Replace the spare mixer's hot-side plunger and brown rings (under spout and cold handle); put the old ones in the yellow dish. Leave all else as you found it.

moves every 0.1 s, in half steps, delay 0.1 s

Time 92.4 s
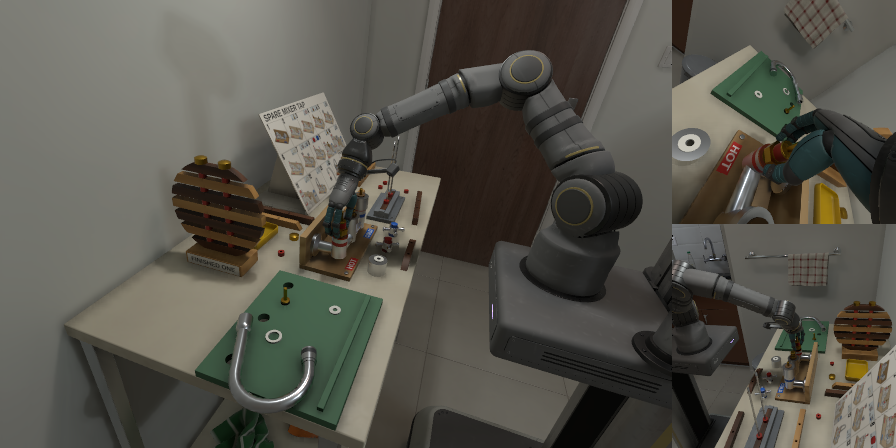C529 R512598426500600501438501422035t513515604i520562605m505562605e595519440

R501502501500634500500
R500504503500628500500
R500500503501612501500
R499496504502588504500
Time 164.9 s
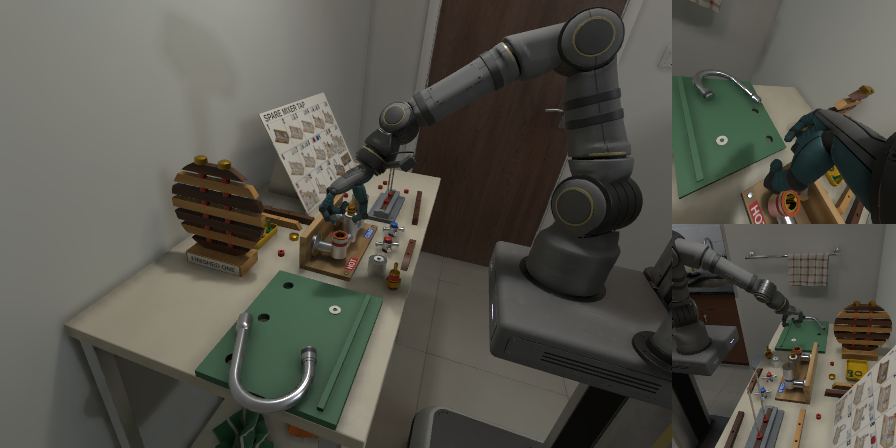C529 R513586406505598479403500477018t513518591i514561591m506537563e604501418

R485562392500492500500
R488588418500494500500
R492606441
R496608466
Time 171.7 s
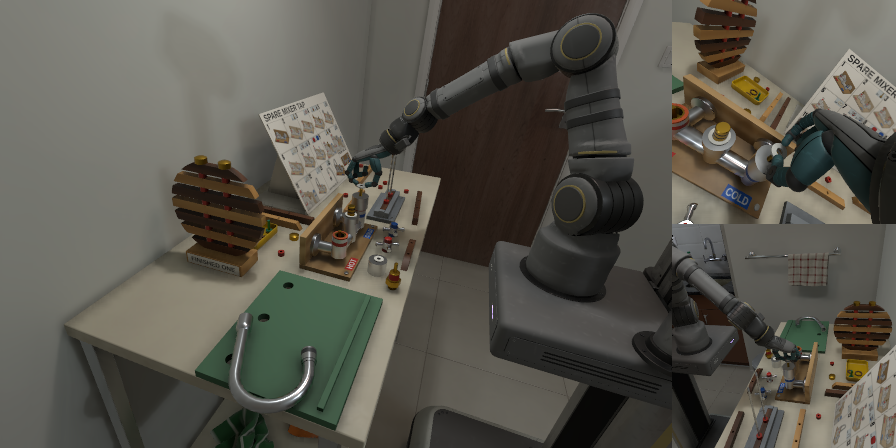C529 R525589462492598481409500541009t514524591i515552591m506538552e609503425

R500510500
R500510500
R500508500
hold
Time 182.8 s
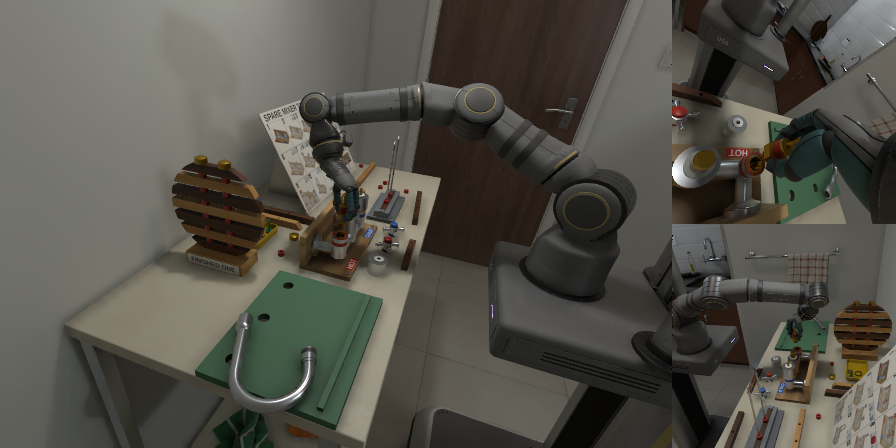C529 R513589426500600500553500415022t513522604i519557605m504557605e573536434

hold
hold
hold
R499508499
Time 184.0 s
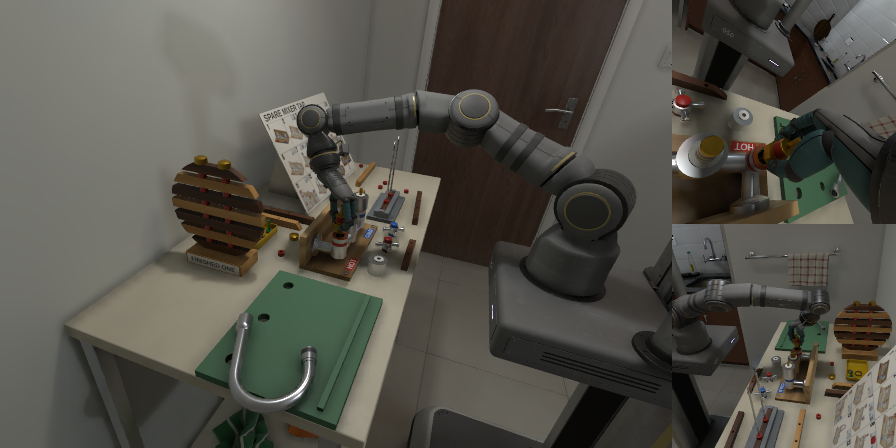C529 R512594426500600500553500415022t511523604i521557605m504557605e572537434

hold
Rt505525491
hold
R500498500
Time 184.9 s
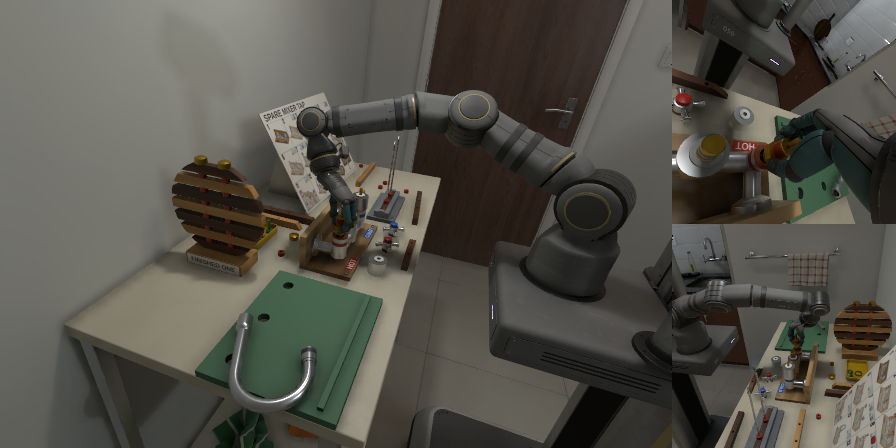C529 R512596426500600500554500416022t511523604i521557605m504557605e572538434

R501510501
R501510501
R500508500
hold
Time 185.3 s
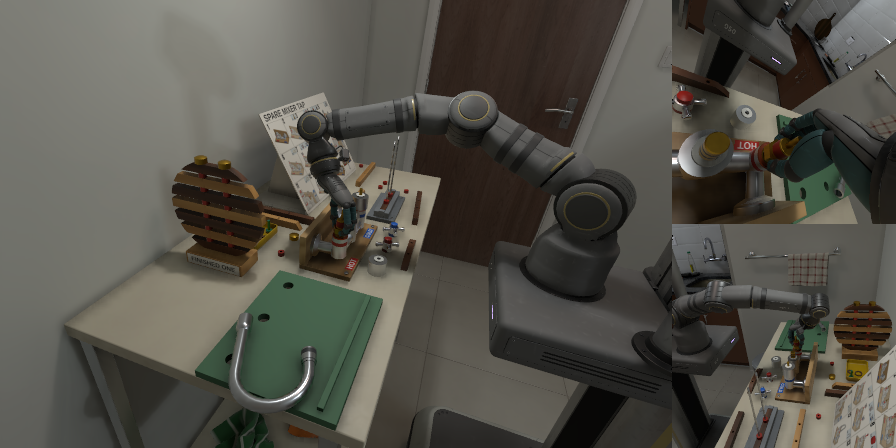C529 R512598426500600500553500415022t511522604i521557605m504557605e572538435

R501502501
hold
hold
R501502501500546500500
R501502501500592500500
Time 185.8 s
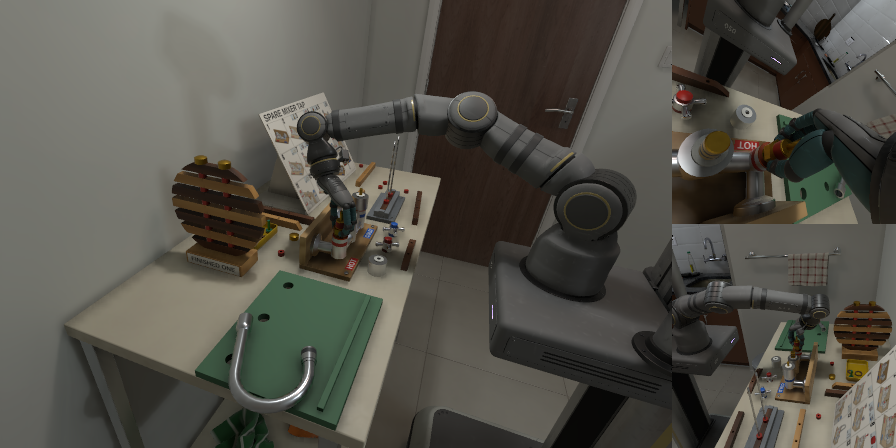C529 R512598426500600500553500415022t511522604i521557605m504556604e572538434

R501502501500628500500t506526490m501490497
R503502500500642500500
R503502500500646500500
R504502498499648499500
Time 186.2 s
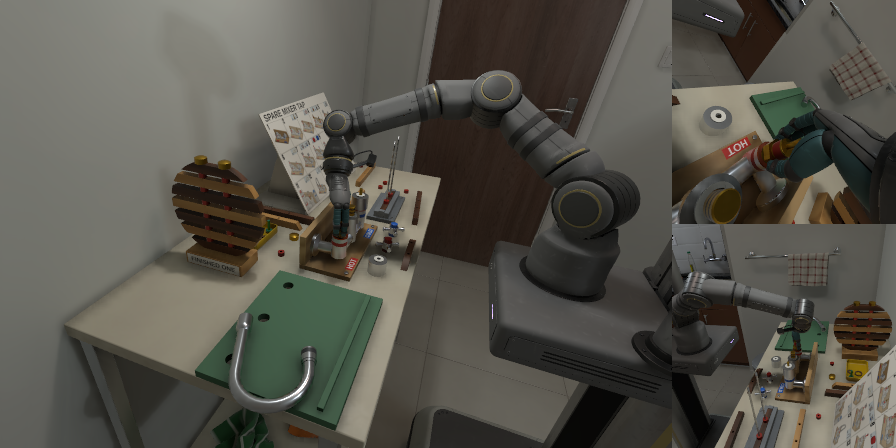C529 R512598426500600501489501401021t512522604i521556605m505556605e583529440

R504502498499648499500
R503502497499648499500
R503502497499648499500
R504504496500644500500
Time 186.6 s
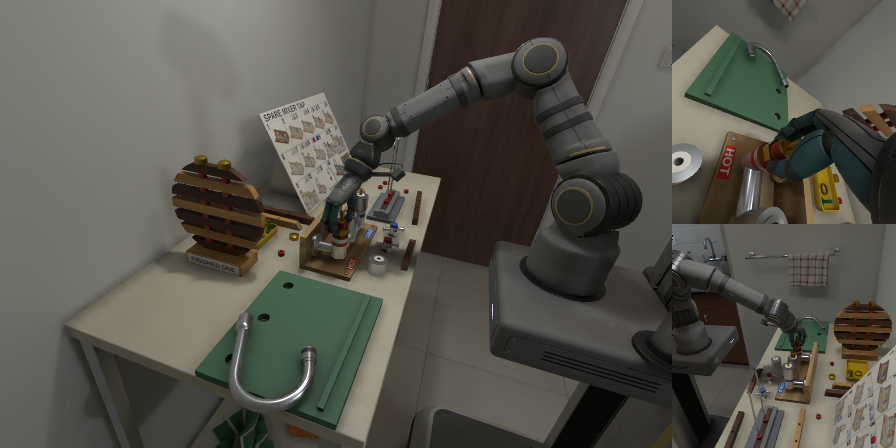C529 R512598426501600501419501441021t511522604i521556605m505555605e597513435

R503504497500618500500
R501502496500590500500t509527490i497488496
R501502496499568501500
R501502496500558500500e484486420
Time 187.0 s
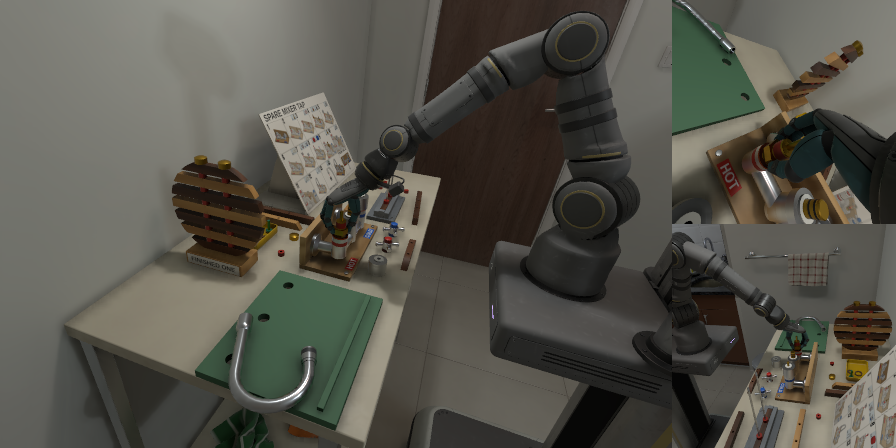C529 R513598426501600500400501501021t510522604i521556605m505556605e598503417

R500502494500554500500
R500504494500554500500
R500502494500554500500
R498502496500556500500e476506413
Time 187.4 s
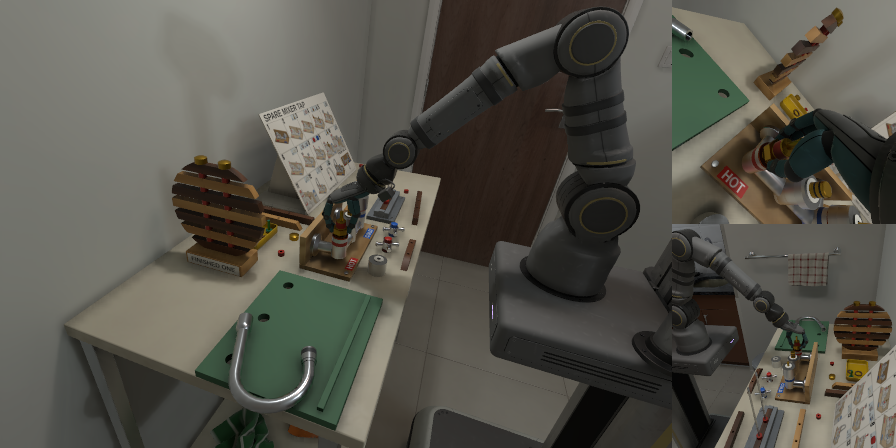C529 R513598426501600500405501532021t511522604i520557605m505556605e596501404

R498502496500556500500
R497502494501556501500e478514426
R496502496501564501500
R496502496503590500500
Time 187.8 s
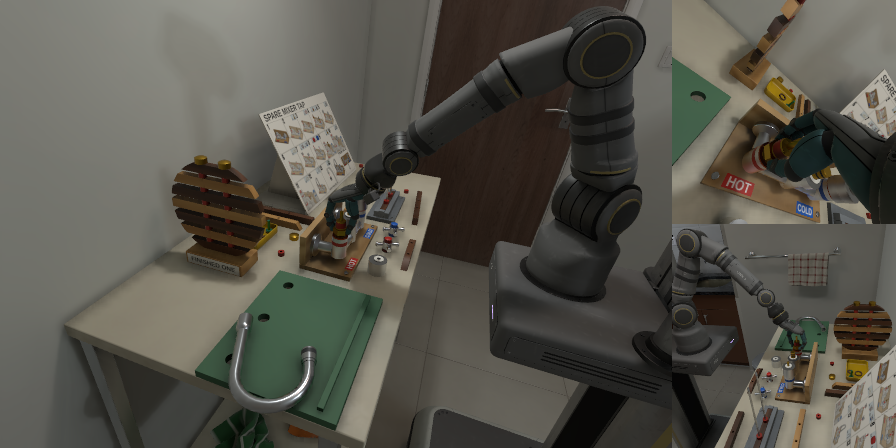C529 R513598426501600499422501563021t512523604i520557605m505556605e592503389

R494502497503616500500e449550404
R494500497503636500500
R494500497501644501500
R496500499501646501500
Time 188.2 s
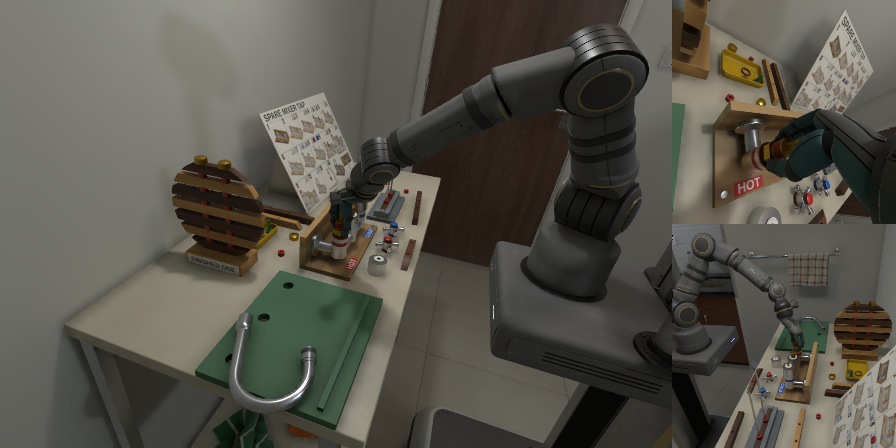C529 R513598426501600499471501596021t512522604i520557605m505556605e586508378

R494502500501648501500
R494502500501648501500
R494502500501634501500
R496502502500592500500
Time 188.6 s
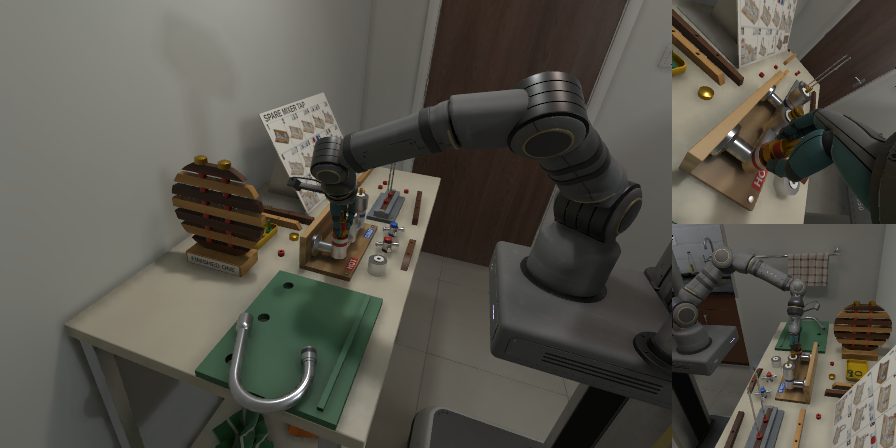C529 R513598426499600500551501586021t512523604i520557605m505556605e572522374

hold
Rt509526490i498486496
hold
hold
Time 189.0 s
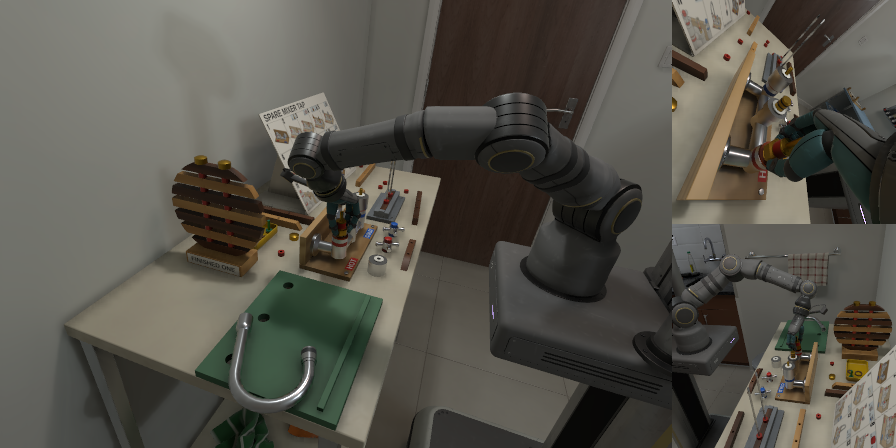C529 R513598425500600500574500568021t513523604i521557605m505556605e565530378

R496502504500502500500t507523491i497487496m500491496
Rt503511497i499494498m500496498
Rt499500500i501500500m500501500
R497502506500492500500t500499500i500501500
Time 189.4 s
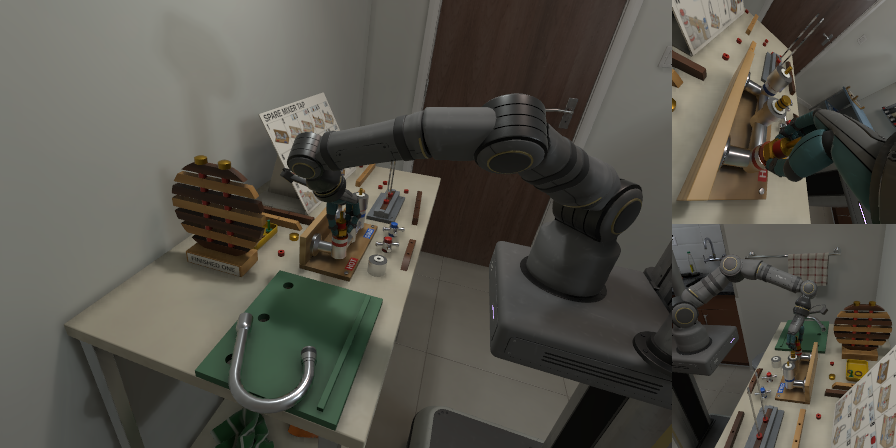C529 R513598425500600500574500567023t513522604i521558605m505557605e565530378

R497502506500456500500t501498500i500501500m500501500
R499500504500416500500t501498500i500502500m500502500
R497498503500384500500t501497500i500504500m500504500
R499498501500370500500t501495500m501505500
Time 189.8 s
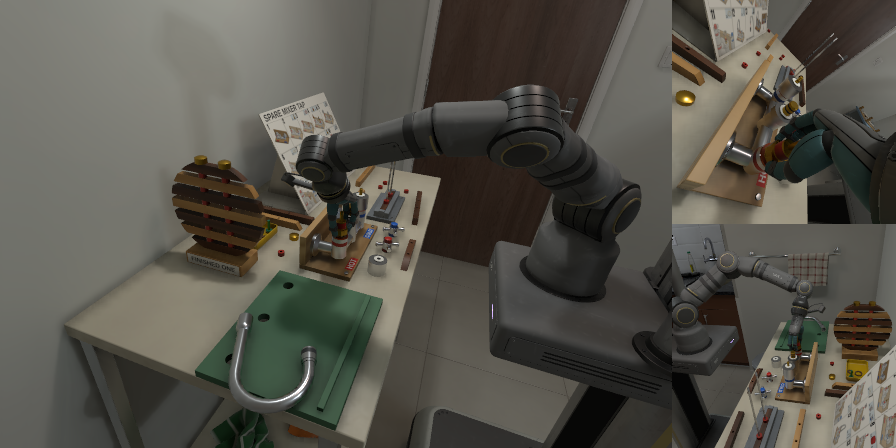C529 R512598426500600500546500589029t513519604i521561605m505560605e571524374

R500500500500366500500i499502500
R501500499500366500500t500498500m500502500
R501500499500366500500
R501500499500368500500m500499500
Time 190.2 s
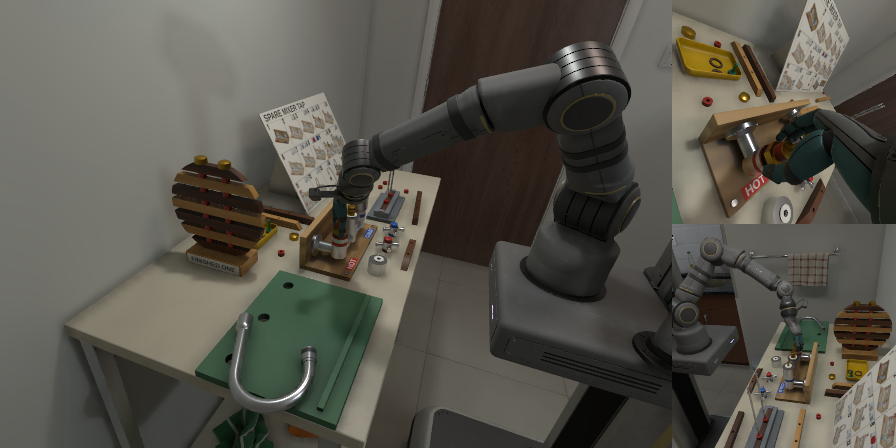C529 R512598426500600500482500598035t513515604i520563605m505563605e581513374

R501500499499380501500
R500500497499394501500
R499500499499408501500
R499498501499422501500e531480594
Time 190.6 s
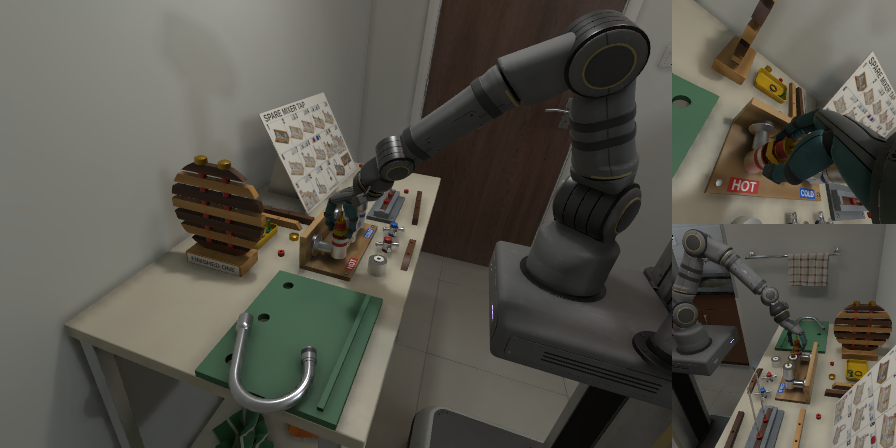C529 R513599425501600499421501561035t513515604i520563605m505562605e591502390

R497496503499434501500
R499494504501442501500
R500494503501444501500
R500496503500444500500e524504587
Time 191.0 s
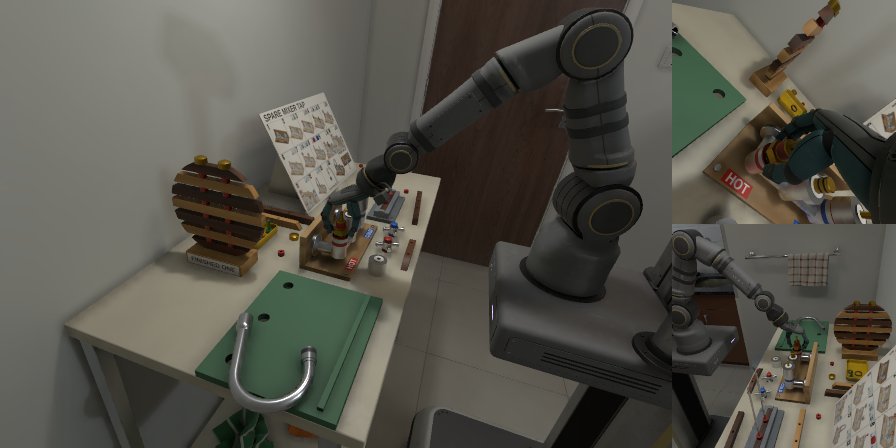C529 R513599426501600500406501533035t513515604i520563605m505562605e595501400

R499496501499436501500
R497496500497426500500e521520598
R496494502499418501500
R496494502497402503500
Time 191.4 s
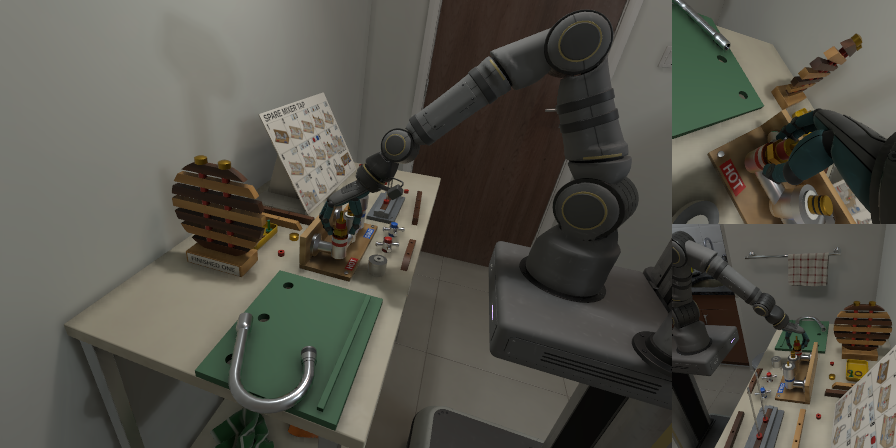C529 R513598426502600500400502491035t513515604i520563605m505563605e599503419

R496496502497386503500
R497496503497374503500
R500498503499368501500
R502500504499366501500
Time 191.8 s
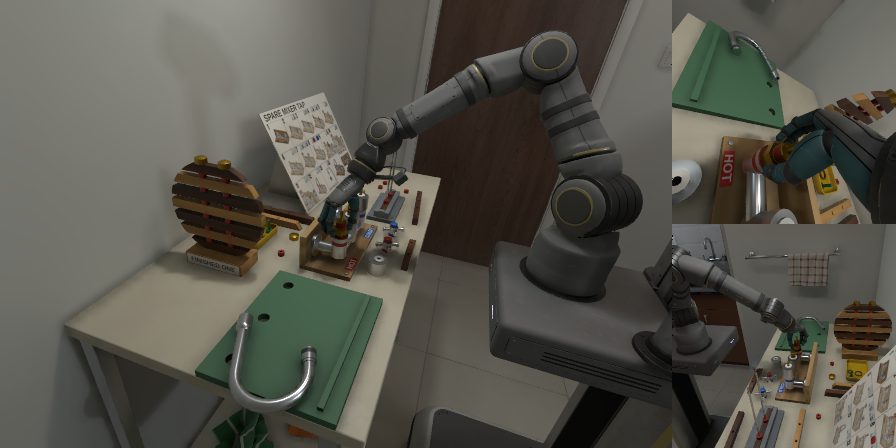C529 R512598425501600500421501439035t513515604i520563605m505562605e599511432

R502502504500366500500
R502502504500366500500
R503502503501368499500
R501500501501400499500
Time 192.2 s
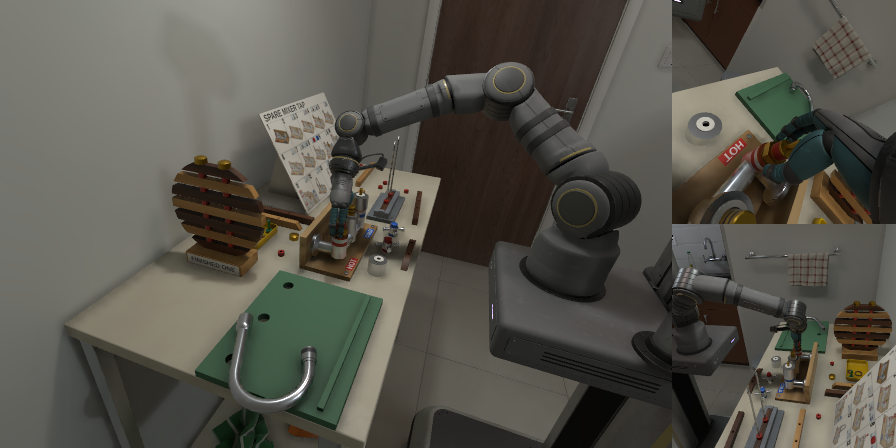C529 R512598426499600500485500401035t513515604i520563605m505562605e589525441

R503500500500442497500
hold
hold
hold
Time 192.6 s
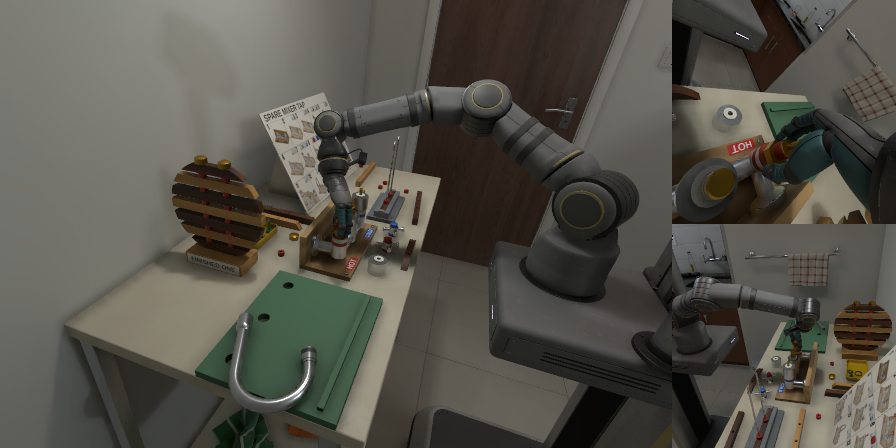C529 R513598426500600500520500402035t513515604i520563605m505562605e579533439

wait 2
Rt500502500i500499500m500498500
Rt500505500i500495500m500495500
Rm500495500
Rt500505500i500495500m500495500
Rt500499500i500495500m500495500
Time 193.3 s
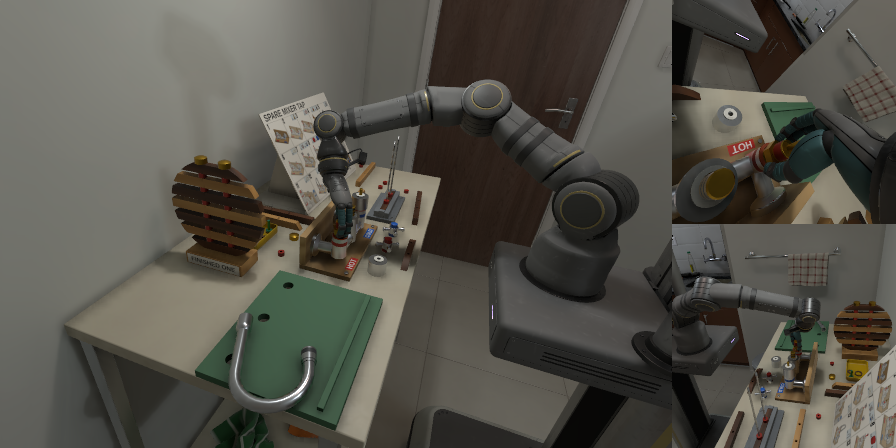C529 R513598426500600500520500402028t513518605i520558605m505558605e579533439

Ri500495500m500500499
Rt500509498i499497499m500496498
Rt502520495i499494498m500492497
R500500503500502500500t502522494i499493497m499491497
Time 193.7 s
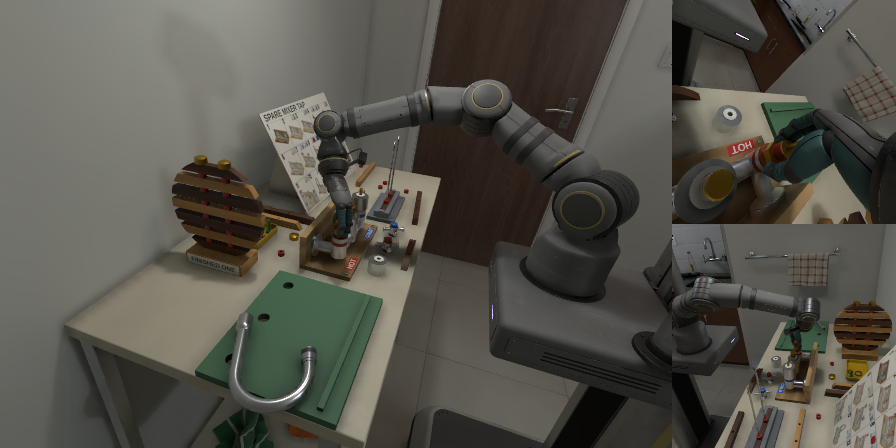C529 R513598426500600500520500402026t512518604i520556605m505557605e579533439

R500498500501534501500i499491497
R500498500501574501500m499491497
R500498500500610500500m500491497
R500498500499626501500
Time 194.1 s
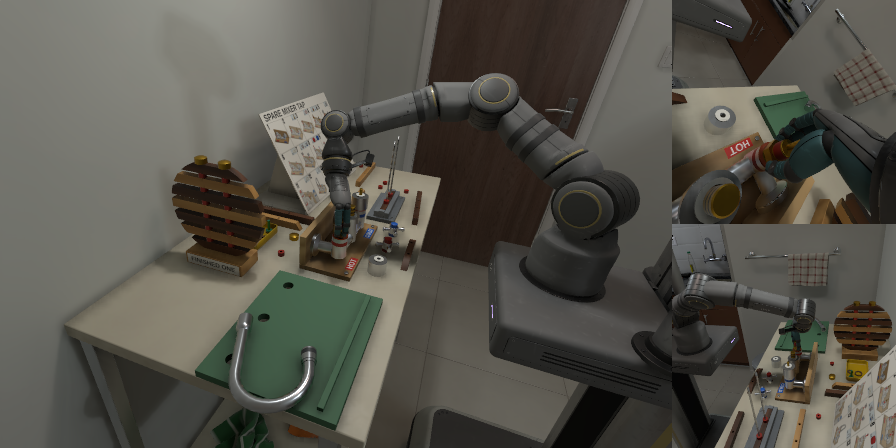C529 R512598426500600501497501400023t512520604i521556605m505556605e583530440

R500498500499632501500
R500498500500634500500t503523492i498489497m500491496
R500498500500634500500t503526491i498488497m500490496
R501500499500634500500t503527490m500489495
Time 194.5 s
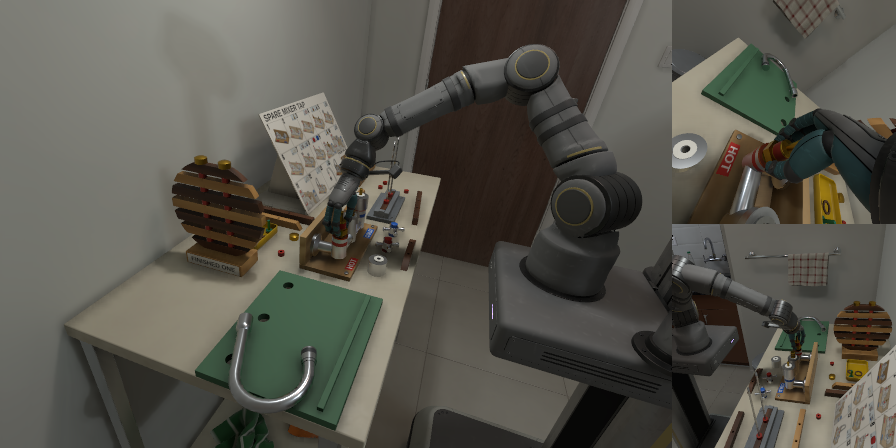C529 R512598426501600501430501428023t512520604i520555605m505555605e596517438

R501500499500622500500i498488496
R501500499500608500500
R501500499500594500500t505526491
R500500500501580501500
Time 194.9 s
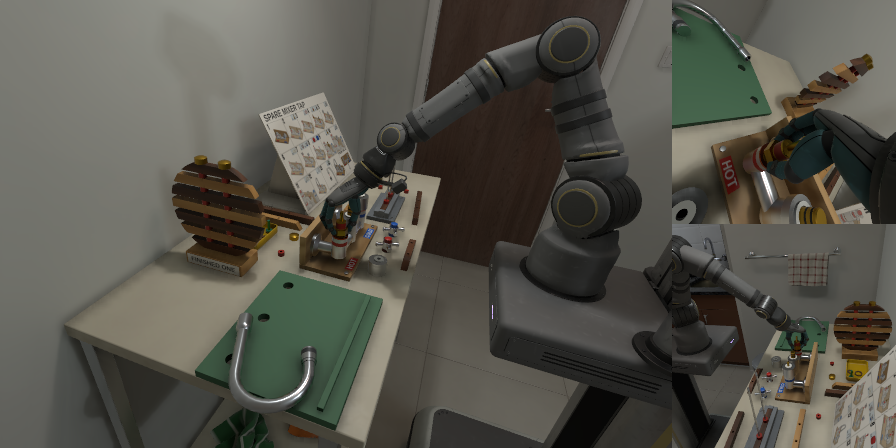C529 R513598426501600500400501495022t511521604i521556605m505556605e599503418

R499500499501568501500
R499500499500560500500e478490412
R499500499500554500500
R499500499500554500500
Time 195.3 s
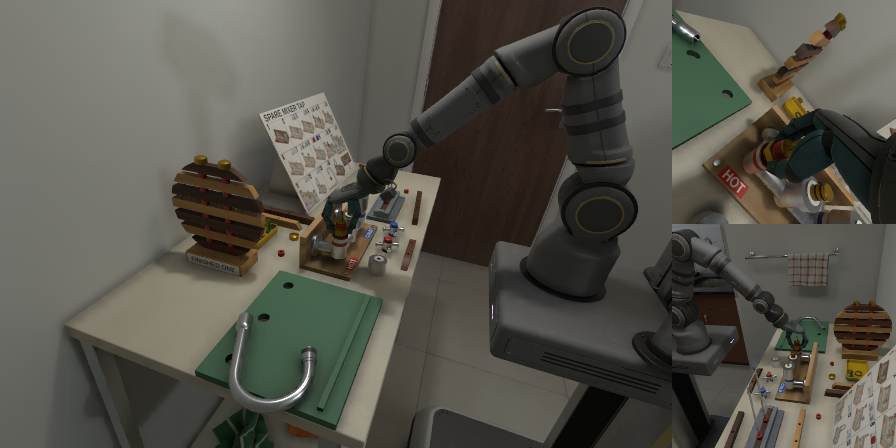C529 R513598426501600499404501528022t511521604i521556605m505556605e596501406

R499500499501560499500e476508410
R499500499501572499500
R497498500504582498500t506525491i497486495e469524404
R497498500506596500500
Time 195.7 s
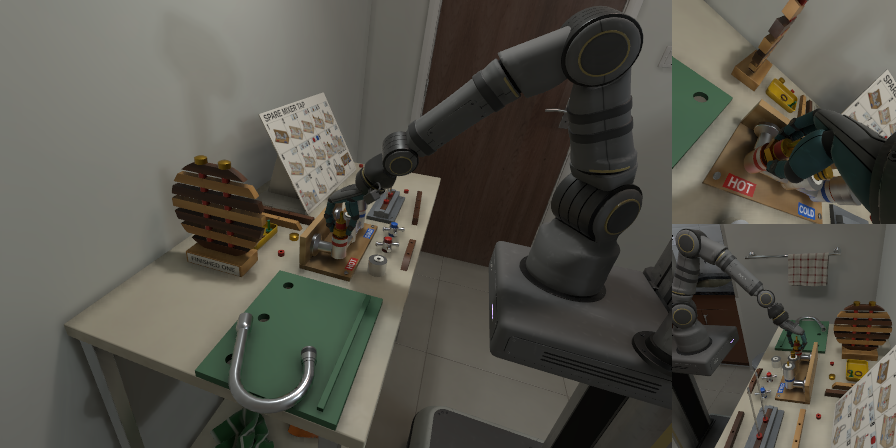C529 R513598426500600497424502565022t512522604i521557605m505556605e592503389

R497498500506612500500
R497496500506624500500
R497496500504632498500
R497496500504634498500
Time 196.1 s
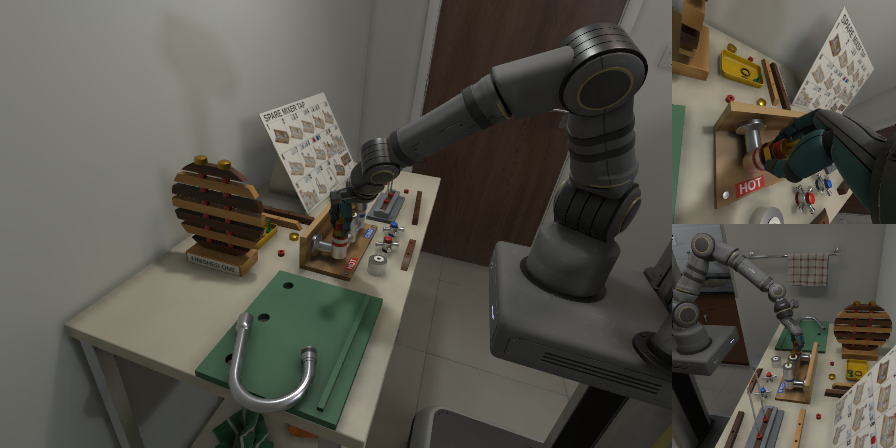C529 R513598426500600499480501598022t514521604i520556605m505555605e583511376

R496498502501634499500
R496498502501634499500
R496498502501632499500
R497498500503602497500
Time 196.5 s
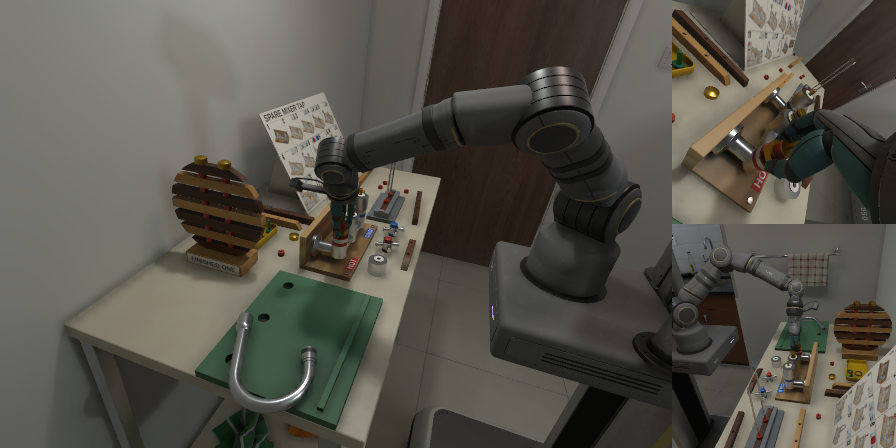C529 R513598426499600499553502585023t513521604i520556605m505555605e570524375

R497498500503562497500
hold
hold
hold
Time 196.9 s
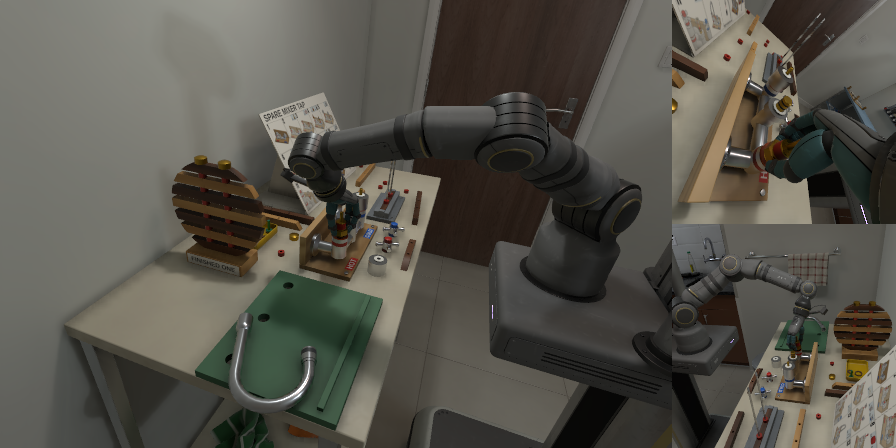C529 R513598426499600500574501567022t513521604i520556605m505555605e565529378

hold
Rt502517495i499491498m500493497
R497498503499500499500t500504499i500498499m500498499
Rt500499500i500501500m500501500
R499498501501490499500t500499500i500501500m500501500
R499498501501454499500t501499500i500502500m500502500
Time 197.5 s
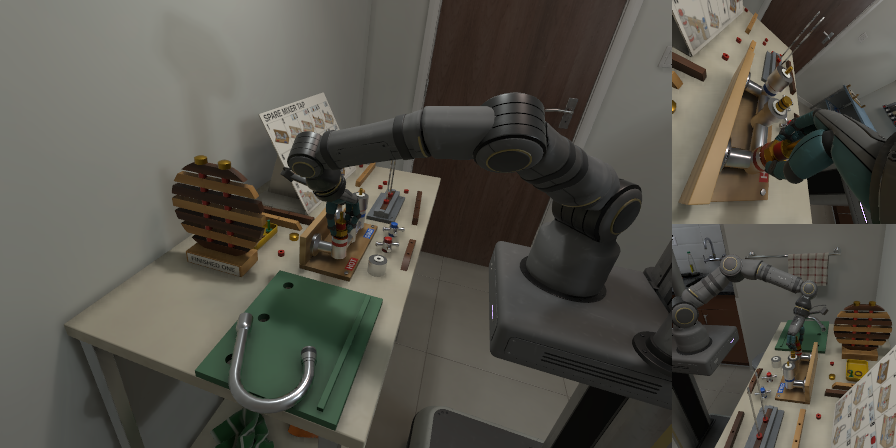C529 R513598426499600499575501566026t512519604i520558605m505557605e565530379

R499498501501412499500t501498500i500503500m500502500
R500498500501380499500t501496500i500505500m500505500
R500498500501366499500t500497500i500503500m501505500
R500498500500360500500
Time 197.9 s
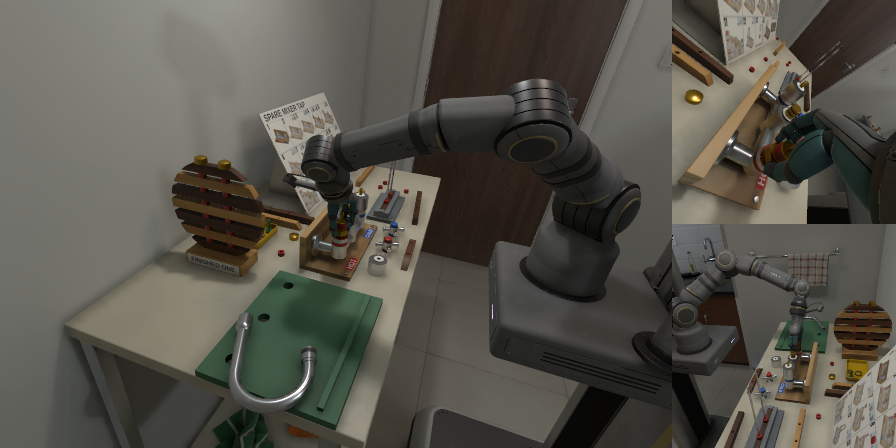C529 R512598426499600500537501593033t513516604i520561605m505561605e575520373

R500500500500360500500t499500500m501501500
R501500499500360500500t500501500
R500502497500364500500
R500502497500382500500
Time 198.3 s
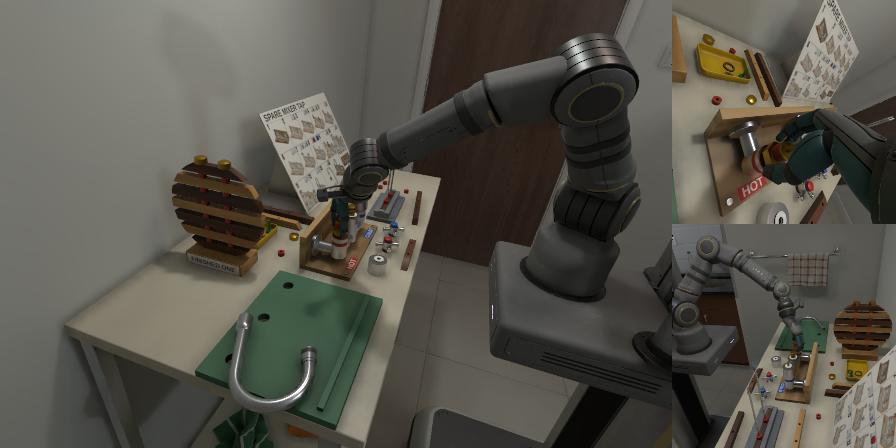C529 R513598426500600500460501592035t513516604i520562605m506563605e587507379

R499500499499404501500
R500498500499420501500
R499496501499428501500
R500496503500434500500
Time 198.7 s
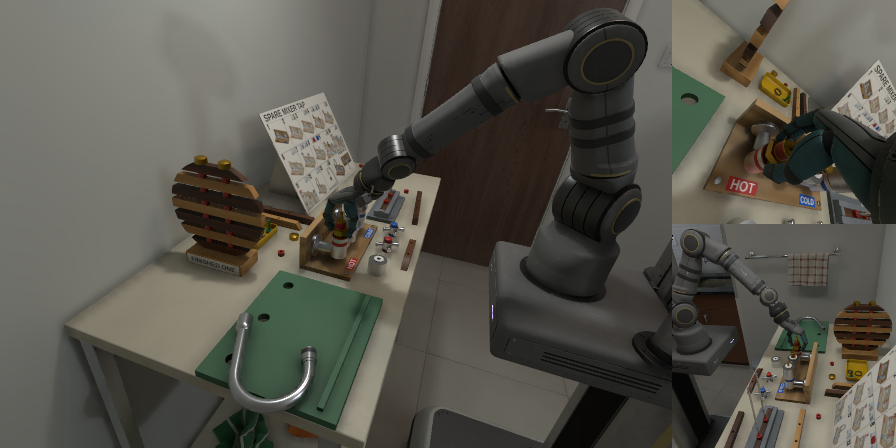C529 R513599426501600499418501557034t513516604i520562605m506563605e593502394

R500496503501440501500e525494585
R499496501501444501500
R499496501499446501500
R499498501499444501500e521512587
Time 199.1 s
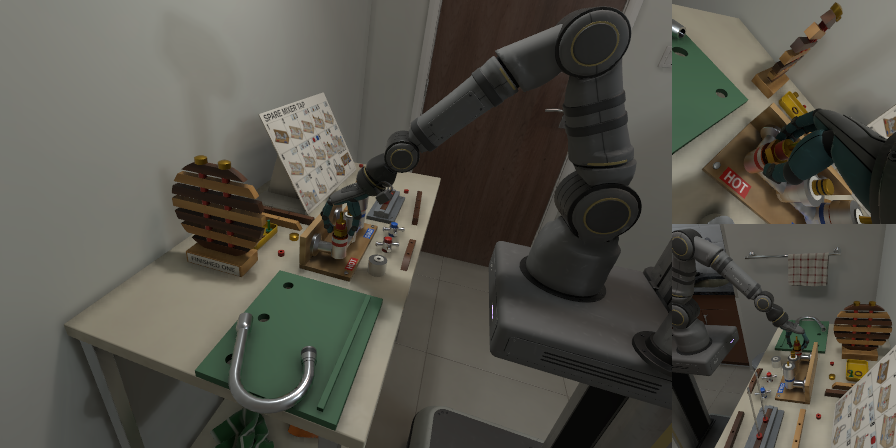C529 R513598426501600501403501526034t513516604i520562605m506563605e597501408

R499498501497426500500e521522598
R497496500499408501500
R496494502497388503500
R497492503497374503500
